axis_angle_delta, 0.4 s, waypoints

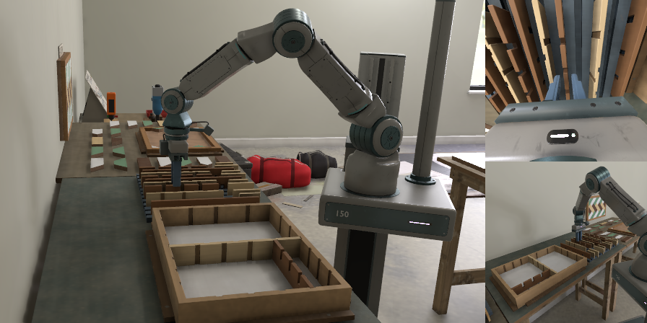R 206 -526 58, 0 0 -100, 89 46 -1, 21. Base. Camera 1538 -55 502, -94 -20 -26, -22 97 5

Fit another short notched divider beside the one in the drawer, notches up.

position: 0.0 0.0 -2.7; rotation: -0.42 -0.55 -0.72 0.3
base: 0.0 0.0 0.0
